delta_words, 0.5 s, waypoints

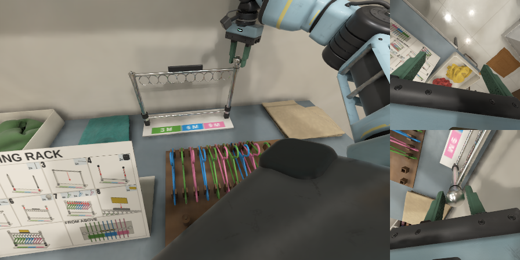R 162 238 581, 0 100 0, -71 0 70, 41. L -467 75 -198, 0 100 0, -80 0 -61, 110. Base. Head -37 47. Camera 537, 0 73 68, 100 0 0

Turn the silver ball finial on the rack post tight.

R right 0 ccw 63 L right 0
